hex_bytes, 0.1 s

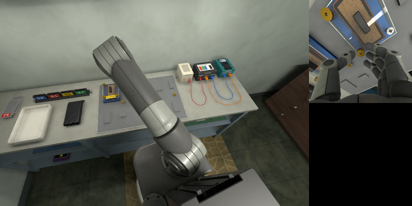R -175 814 623, 0 100 1, 85 0 -53, 31, tips 0 -27 176, 30 20 177, 0 27 178, -30 22 177. Camera 894, 0 84 54, 100 0 0

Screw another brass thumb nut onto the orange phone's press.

8088027CC800800800CD480080080080081280280080080080080D802
